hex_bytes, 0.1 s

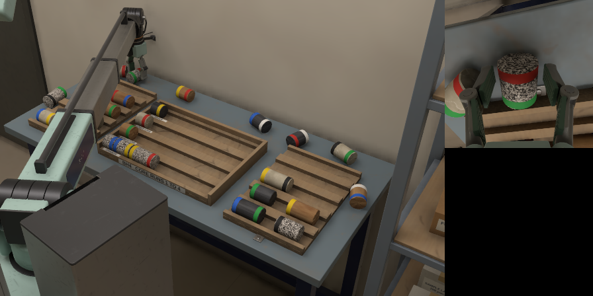R -313 1075 1922, 0 100 0, 73 0 -68, 60. Base. Camera 1082, 1 60 80, 100 -1 0

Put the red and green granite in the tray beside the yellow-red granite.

800800800800800800A35800800800
